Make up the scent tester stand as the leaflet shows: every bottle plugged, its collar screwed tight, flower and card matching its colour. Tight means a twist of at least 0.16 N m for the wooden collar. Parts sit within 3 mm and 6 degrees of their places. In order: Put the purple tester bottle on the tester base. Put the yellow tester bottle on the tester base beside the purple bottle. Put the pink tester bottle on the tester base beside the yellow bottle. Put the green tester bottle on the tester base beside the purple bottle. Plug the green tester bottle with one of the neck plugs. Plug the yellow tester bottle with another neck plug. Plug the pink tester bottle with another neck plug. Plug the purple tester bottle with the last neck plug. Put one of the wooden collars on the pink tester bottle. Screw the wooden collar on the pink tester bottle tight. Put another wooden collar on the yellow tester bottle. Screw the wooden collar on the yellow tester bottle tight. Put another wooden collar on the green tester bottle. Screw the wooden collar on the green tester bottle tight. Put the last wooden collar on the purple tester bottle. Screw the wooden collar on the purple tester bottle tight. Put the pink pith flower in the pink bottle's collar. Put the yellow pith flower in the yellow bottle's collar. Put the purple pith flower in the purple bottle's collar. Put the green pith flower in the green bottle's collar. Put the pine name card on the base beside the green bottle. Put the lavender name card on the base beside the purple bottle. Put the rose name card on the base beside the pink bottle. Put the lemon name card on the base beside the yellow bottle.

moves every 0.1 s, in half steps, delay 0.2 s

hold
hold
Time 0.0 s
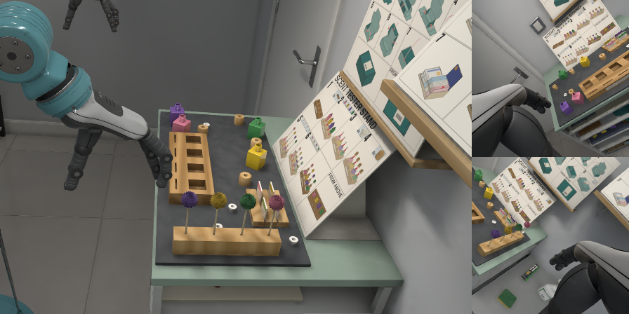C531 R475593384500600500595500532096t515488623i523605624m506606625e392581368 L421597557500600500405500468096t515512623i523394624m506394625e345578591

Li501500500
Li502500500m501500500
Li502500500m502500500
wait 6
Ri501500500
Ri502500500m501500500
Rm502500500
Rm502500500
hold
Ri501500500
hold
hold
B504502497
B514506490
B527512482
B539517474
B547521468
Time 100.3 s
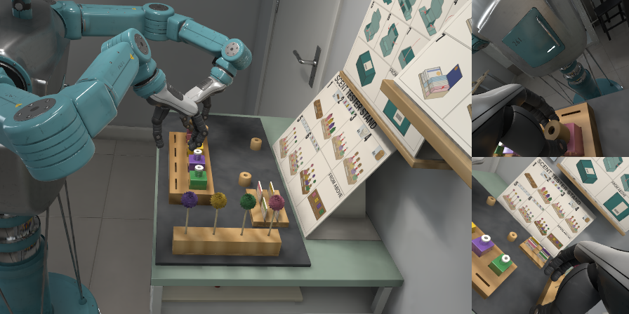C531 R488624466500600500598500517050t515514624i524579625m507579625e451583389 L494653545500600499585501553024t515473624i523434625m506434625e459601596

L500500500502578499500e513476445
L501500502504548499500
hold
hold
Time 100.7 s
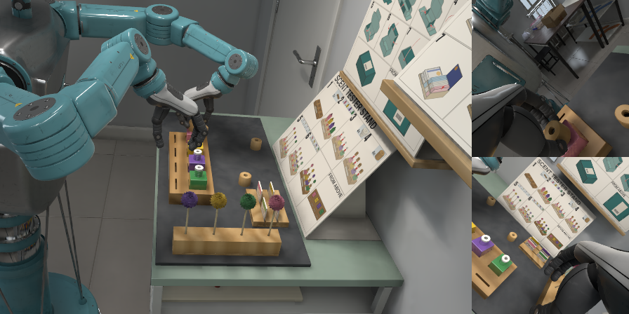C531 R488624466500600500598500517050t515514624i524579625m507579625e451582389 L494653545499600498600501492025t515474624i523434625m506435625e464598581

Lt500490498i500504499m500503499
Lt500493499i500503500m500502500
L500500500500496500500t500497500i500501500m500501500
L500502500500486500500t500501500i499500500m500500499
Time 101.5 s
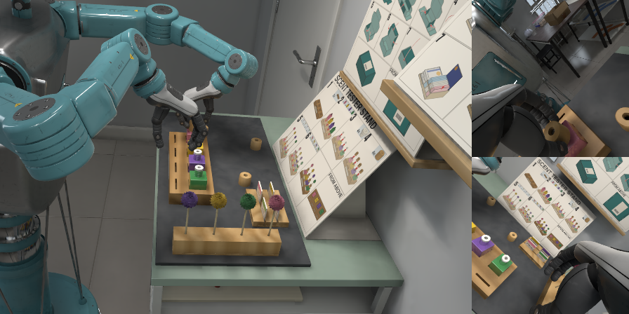C531 R488624466500600500598500517050t515514624i524579625m507579625e451583389 L494653545500600500600500505028t515476624i523433625m506433625e464598581

L501500502500388500500e462498595
L500500500497384499500
L500500500499384498500i500499500m500498501e442486598
L500498500500386500500
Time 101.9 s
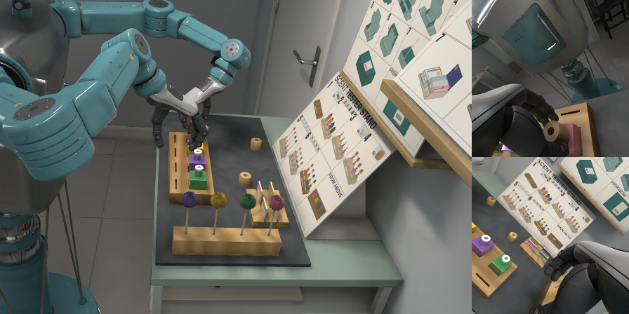C531 R488624466500600500598500517050t515514624i524579625m507579625e451583389 L495653545500600501570499571032t515478625i523430625m506431625e459598596

L500498500497390499500i500499500e439472574
L500500500497394499500m500499500
L498498501497408499500
L497498499497426499500e473440513
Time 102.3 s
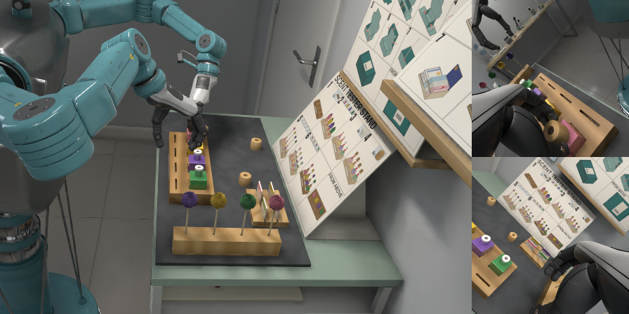C531 R488624466500600500598500517050t515514624i524579625m507579625e451582389 L495653545500600501495499600034t516478624i523429625m506429625e447593615

L500498500499438498500
L500498500500442500500
L497500499500440500500e495470493
L497502499500438500500e500510504
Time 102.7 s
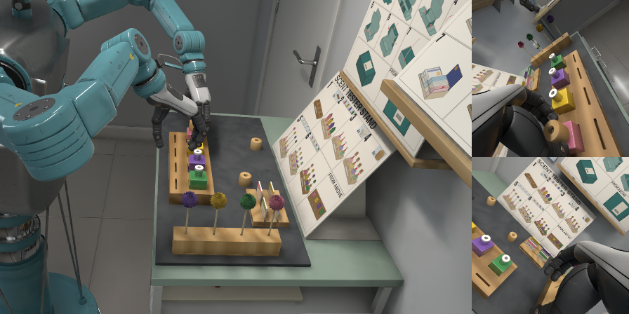C531 R488624466500600500598500517050t515514624i524579625m507579625e451583389 L495653545500600501444499583034t516478624i523429625m506429625e440582619

L502500499500438500500e506536510
L503500501499434498500e512552504
L503498501499416498500e527544487
L502498499500398500500
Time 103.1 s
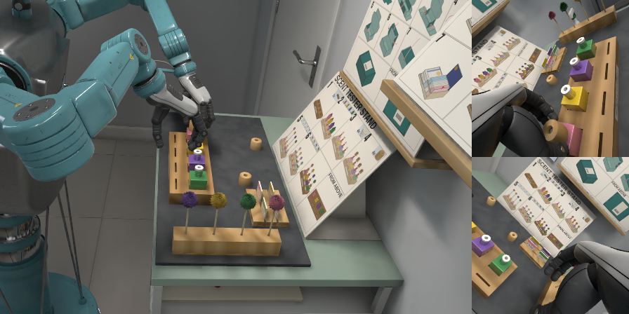C531 R488624466500600500598500517050t515514624i524579625m507579625e451583389 L494653545499600501414499550034t516478624i523429625m506428625e440581619

L501498497500388500500
L501500497502384499500e566494411
L500500500502384499500e561482398
L500500500502384499500
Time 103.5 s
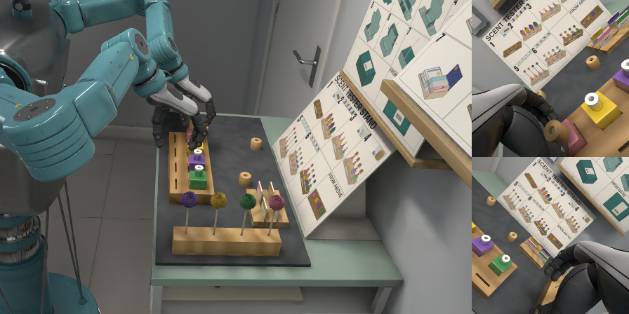C531 R488624466500600500598500517050t515514624i524579625m507579625e451583389 L494653545499600499403499478034t516478624i523429625m506428625e449587611

L500502500503384501500e541484402
L497502499501384502500e529470405
L499498498503384501500e521480416
L500498500503388501500e515492429
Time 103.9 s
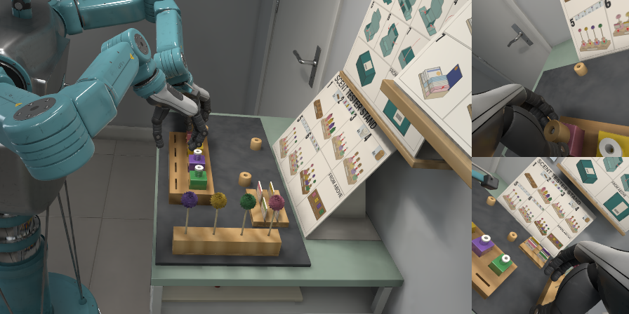C531 R488624466500600500598500517050t515514624i524579625m507579625e451583389 L495653545500600499453499412034t516478624i523429625m506428625e459585591

L500498500502402499500e508488443
L500498500500424500500e500470451
L499500498500456500500e497474465
L502500499500484500500
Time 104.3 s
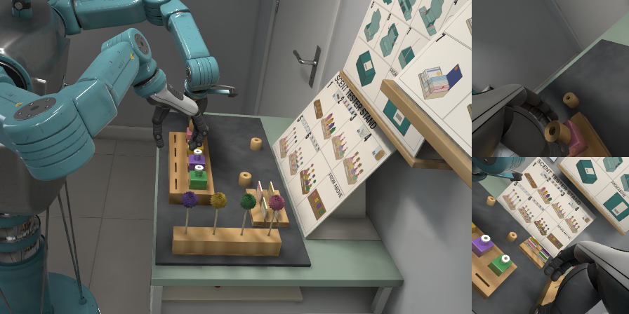C531 R488624466500600500598500517050t515514624i524579625m507579625e451582389 L494653545500600500528500404034t516478624i523429625m506428625e462581576

hold
hold
Lt500497500i500502500m500502500
L500500500500502500500t500494500i500505500m500505500
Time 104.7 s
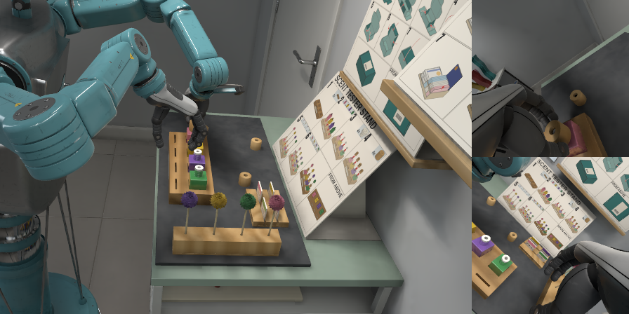C531 R488624466500600500598500517050t515514624i524579625m507579625e451583389 L494653545500600500540500408034t516478624i523429625m506428625e462578571

hold
L500498500500504500500t499500500i500505500m500505500
L500500500500512500500i501500500m500505500
L500500500500522500500m500505500
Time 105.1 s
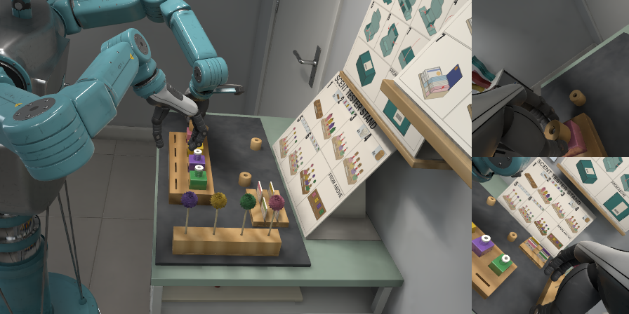C531 R488624466500600500598500517050t515514624i524579625m507579625e451583389 L494653545500600500539500408027t516475625i523432626m506433625e462578571

L500500500500544500500t500497499i500502499m500500499
L500500500500566500500t501489498i499506499m500503499e488472518
L500500500500586500500t501483496i499509498m500505497
L500500500500602500500t501482495i499510498m500507497e483480554
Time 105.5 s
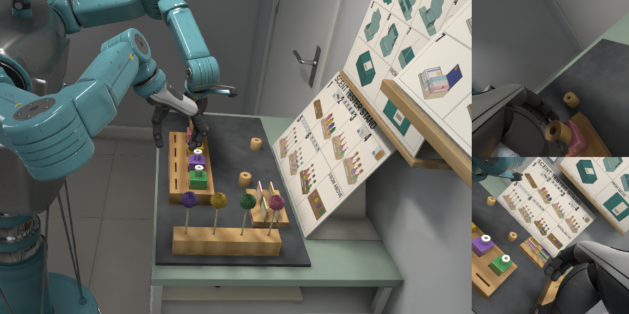C531 R488624466500600500598500517050t515514624i524579625m507579625e451583389 L494653545500600500515500401026t515476624i524433625m506436625e461577573

L500502500500608500500t501481494i498510497m500508496e486510579
L500500500498608501500t501479494i498511497m500509497
L500500500498606501500t501480494
L500500500500606500500
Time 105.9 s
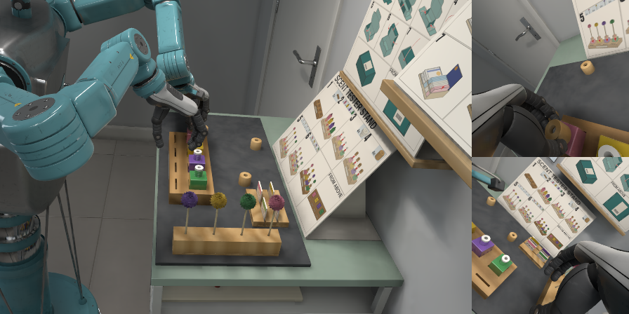C531 R488624466500600500598500517050t515514624i524579625m507579625e451582389 L494653545500600500444500417023t516473624i524434626m506436625e458574583

L500500500500608500500m500509496e452496586
L500500500498608501500
L500502500498608501500
L498502501500604500500e451502560
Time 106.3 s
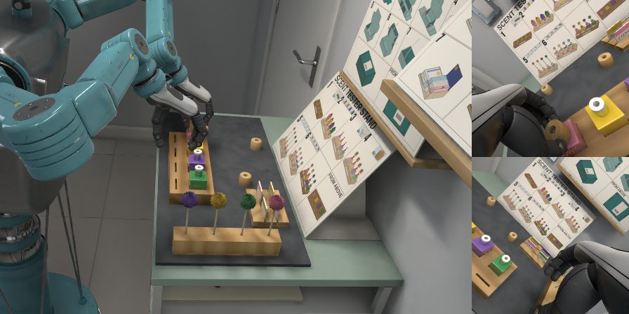C531 R488624466500600500598500517050t515514624i524579625m507579625e451583389 L494653545500600500402500483023t515473624i524434626m506436625e450573602

L498502501500586500500
L498502501499566503500
L498502501499558503500
L501502502499554503500e497508508
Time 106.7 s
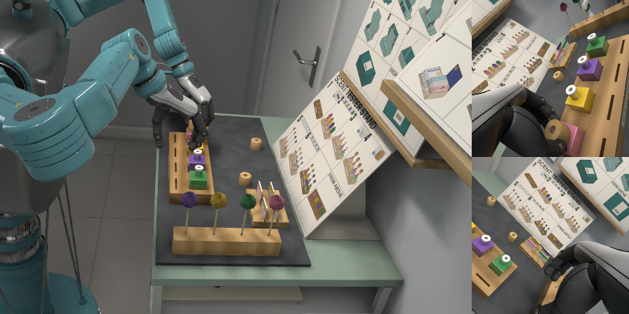C531 R488624466500600500598500517050t515514624i524579625m507579625e451583389 L494653545501600501413500550023t515473624i524434626m506436625e441574614

L501502502501554502500e499546524
L500502500501556502500e506572526
L501502502500558500500
L500502500500564500500
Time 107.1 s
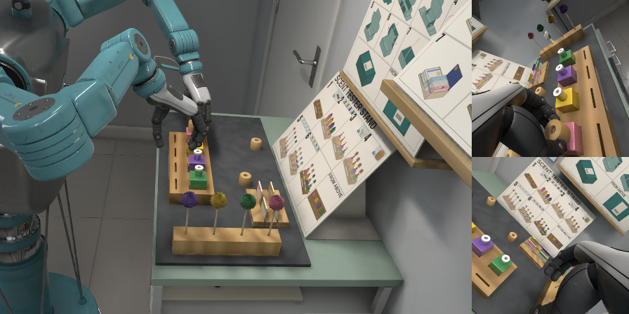C531 R488624466500600500598500517050t515514624i524579625m507579625e451582389 L494653545500600500440500580023t515473624i524434626m506436625e440577617

L498500501500578500500
L498500501500590500500
L500502500500600500500
L500502500500606500500e560522429
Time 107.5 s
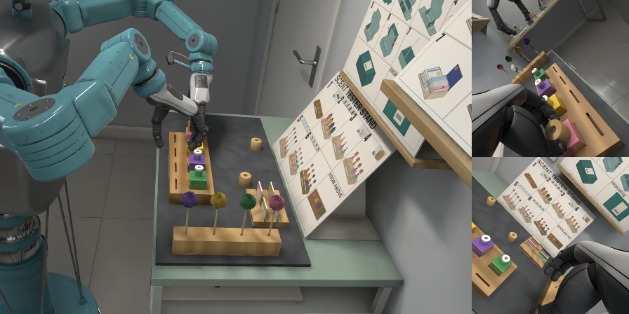C531 R488624466500600500598500517050t515514624i524579625m507579625e451583389 L494653545500600500488500599023t515473624i524434626m506436625e443591618

L500502500502598499500
L498502501502586499500i498512496m500509497
L496502501503574501500
L497502503503566501500t494480494i498513496m500507497
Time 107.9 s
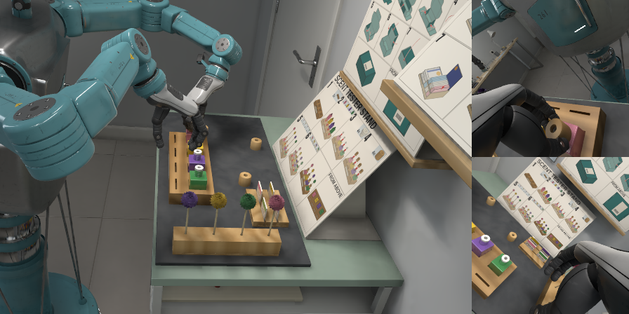C531 R488624466500600500599500517050t515514624i524579625m507579625e451582389 L495653545500600499557500582023t520473624i524433626m506437624e454597606

L498502505502556499500t492480494m501505498e522498453
L498502505502548499500
L498502505504540500500i499514496m500501500
L498504507504534499500t502483495i499516496m500502500
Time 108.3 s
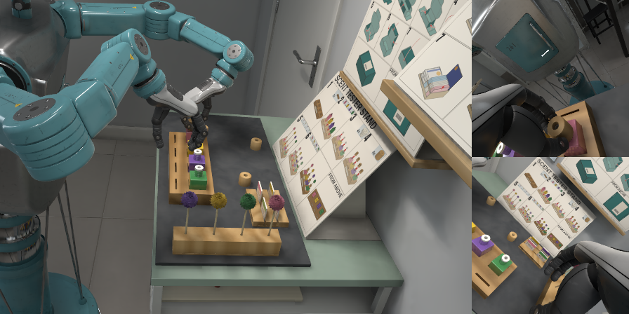C531 R488624466500600500598500517050t515514624i524579625m507579625e451583389 L495653544500600498587501550020t517472624i523433626m506441623e460598593

L499504509504520499500
hold
L501504513504502499500t506488496i498515495m500503498
hold
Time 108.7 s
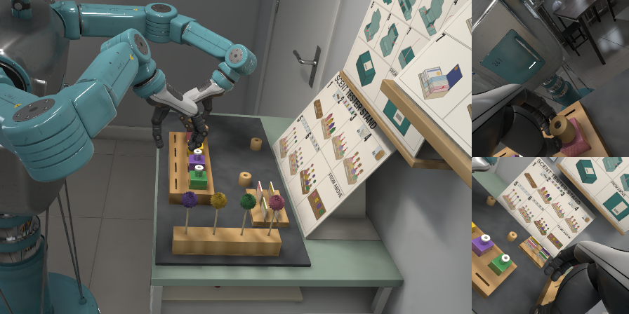C531 R488624466500600500598500517050t515514624i524579625m507579625e451583389 L494653543499600499595501532012t511466622i524435626m506443623e462598587

Lt505491498i499511497m500501500
Lt502497499i500504499m500499501
Lt500501500i501499500m500498501
Li500499500m500497501
Lt501502500i500499500m500496501
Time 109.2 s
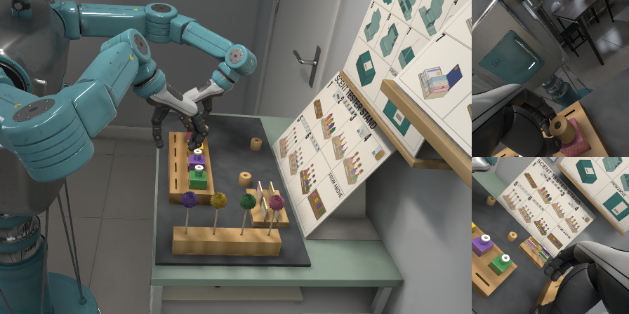C531 R488624466500600500598500517050t515514624i524579625m507579625e451583389 L494653544500600499595501531012t510467622i523434626m506445622e462598587

Lt502502500i500499500m500496501
L500504511t502507501i500496500m500489502
Lt505515501i500490499m501480502
Lt505519502i500486499m501473503
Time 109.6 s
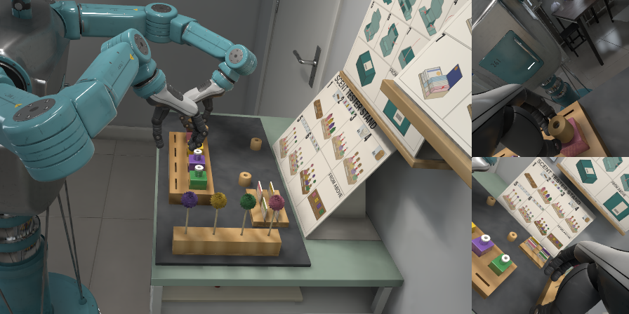C531 R488624466500600500598500517050t515514624i524579625m507579625e451583389 L494653544500600499595501531017t510469622i524431626m506443622e462598587

Lt504515501i500492499m501482501
Lt502507501i500498500m500494501
Lt501500500m500501500
Lt500498500m500503500
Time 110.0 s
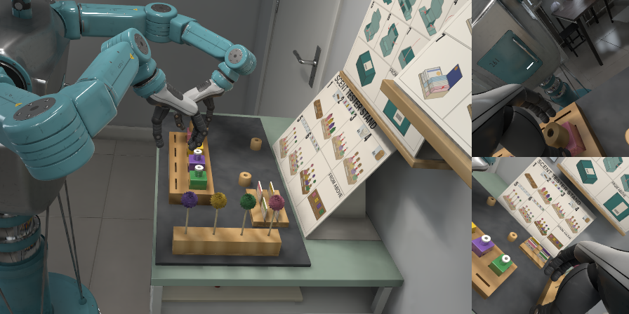C531 R488624466500600500598500517050t515514624i524579625m507579625e451583389 L494653545500600500595500531055t515488624i524419625m507417625e462598588

hold
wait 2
L500496500
L500478500
L500458500500496500500e497474503
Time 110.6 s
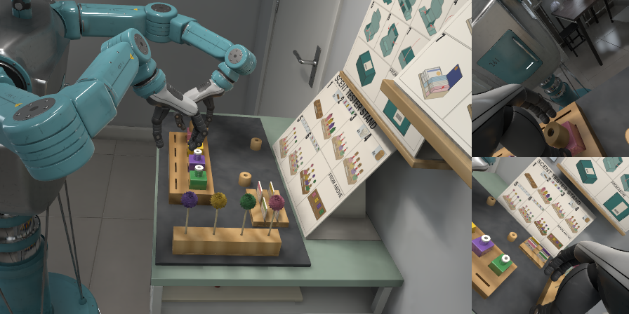C531 R488624466500600500598500517050t515514624i524579625m507579625e451583389 L494653545500600500595500531052t515486624i524420625m507420625e462598588

L501450504500484500500e496468510
L502454510500468500500
L504474516498446501500
L506494521498428501500
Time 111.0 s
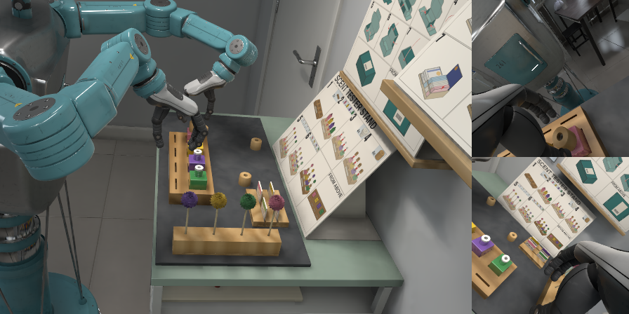C531 R488624466500600500598500517050t515514624i524579625m507579625e451583389 L494646546500600500593500536051t515486624i524420625m507420625e461594589

L506504526500418500500e460498578
L506506526500414500500e452492579
L504506526498412501500e442494581
L504506526498410501500e438494576
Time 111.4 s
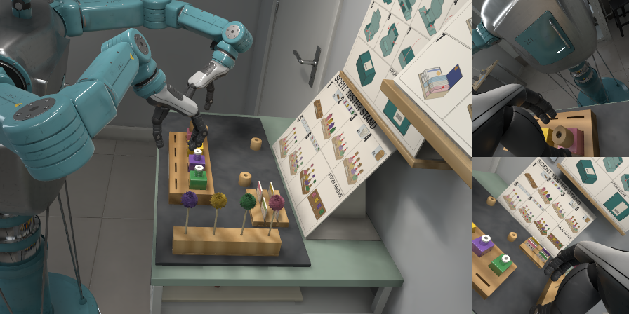C531 R488624466500600500598500517050t515514624i524579625m507579625e451583389 L496643550500600501565499576051t515486624i524420625m507420625e455593602

L506506526500410500500e440488565
L506504526500412500500e439482557
L506504526499412498500e441476547
L506506526499412498500
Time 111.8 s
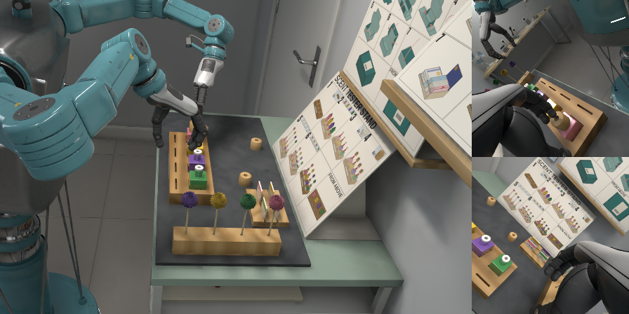C531 R488624466500600500598500517050t515514624i524579625m507579625e451582389 L497644555500600501505499600051t515486624i524420625m507420625e443591618

L505504524499414498500
L505504524498416501500
L504504522498420501500
L504506522500422500500e488496507
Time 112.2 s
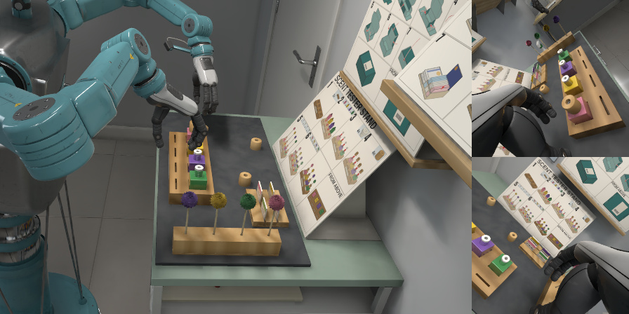C531 R488624466500600500598500517050t515514624i524579625m507579625e451583389 L498646561500600501444500583051t515486624i524420625m507420625e432585626

L506506521500420500500e501516504
L508508525500414500500e513512495
L507520523499420498500e523506487
L507544517501438497500e530512484
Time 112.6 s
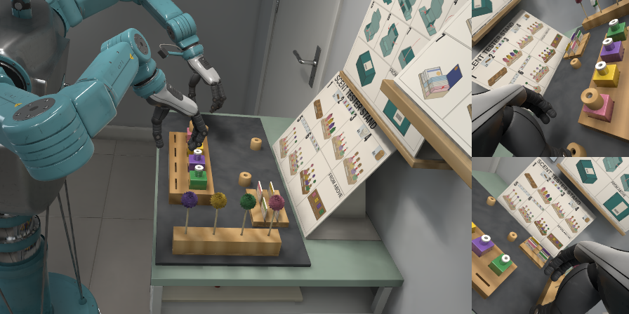C531 R488624466500600500598500517050t515514624i524579625m507579625e451582389 L499647565499600500407499537051t515486624i524420625m507420625e429583628

L504558511502460499500e528518484
L500556506500480500500
L499538503500492500500
L498520501
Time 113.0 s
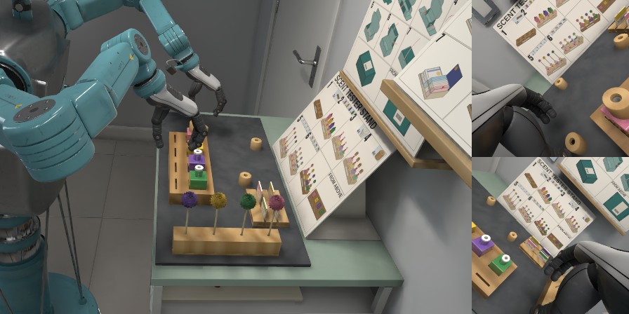C531 R488624466500600500598500517050t515514624i524579625m507579625e451583389 L500655569500600500400500492051t515486624i524420625m507420625e434586625

hold
hold
L500500500
L500506500t500495500i500505500m500505500
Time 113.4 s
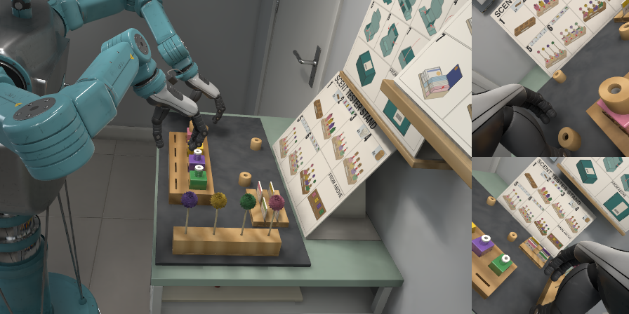C531 R488624466500600500598500517050t515514624i524579625m507579625e451582389 L500660569500600500401500489051t515486624i524420625m507420625e436588624

L500516500
L500526500i500505500
L500532500t500496500i500505500m500504500
L499532498t500496500i500505500m500504500
L499526498i500505500m500504500
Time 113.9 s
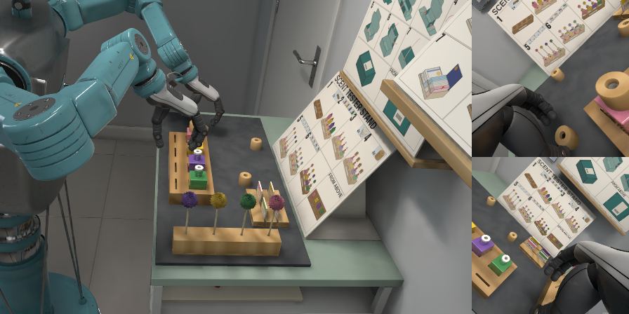C531 R488624466500600500598500517050t515514624i524579625m507579625e451582389 L500663569500600500401500489043t515482624i524425625m507425625e436590624

L500518500t500496500i500505500m500504500
Lt500496500i500505500m500504500
Lt500496500i500505500m500504500
L500500500t500496500i500505500m500504500
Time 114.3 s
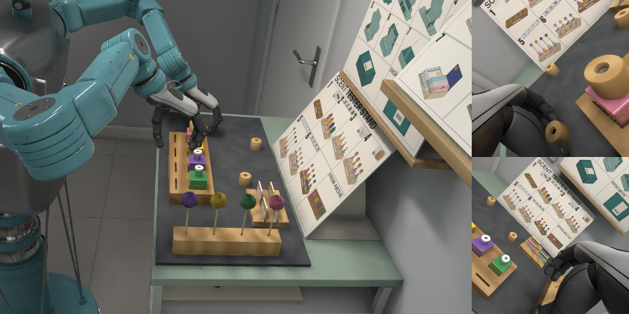C531 R488624466500600500598500517050t515514624i524579625m507579625e451582389 L500669569500600500401500489033t515478624i524431625m507429625e438593623

Lt500501500i500501500m500504500
Lt500501500m500502501
Lt500494499i500503499m500501500
Lt501488498i499506499m500502499
L500488500
